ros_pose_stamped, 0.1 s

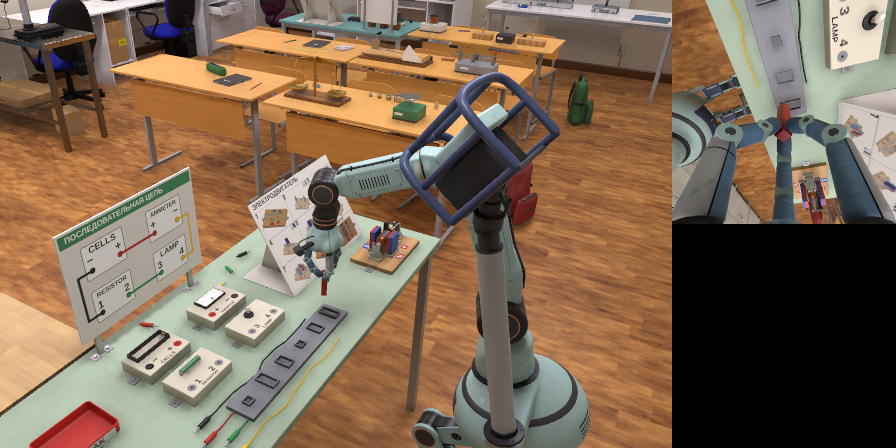R 399 110 184, 3 -2 -100, 71 -70 4, 10, tips 0 -13 145, 10 6 145, -13 8 145. Base. Camera -204 1185 1054, 40 -76 -51, -88 -47 1
pose: {position: {x: 0.3988, y: 0.1099, z: 0.1840}, orientation: {x: 0.922, y: 0.386, z: 0.007, w: 0.016}}
gripper: {position: 0.0102}
thumb: {thumb_x: 0.0000, thumb_y: -0.0127, thumb_z: 0.1449}
index: {index_x: 0.0103, index_y: 0.0056, index_z: 0.1448}
middle: {middle_x: -0.0127, middle_y: 0.0076, middle_z: 0.1451}
base: {forward: 0.0000, left: 0.0000, turn_left: 0.000}

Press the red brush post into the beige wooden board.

pose: {position: {x: 0.3923, y: 0.0646, z: 0.1901}, orientation: {x: 0.872, y: 0.488, z: -0.001, w: 0.025}}
gripper: {position: 0.0000}
thumb: {thumb_x: 0.0000, thumb_y: 0.0041, thumb_z: 0.1349}
index: {index_x: -0.0117, index_y: -0.0054, index_z: 0.1298}
middle: {middle_x: 0.0100, middle_y: -0.0056, middle_z: 0.1287}
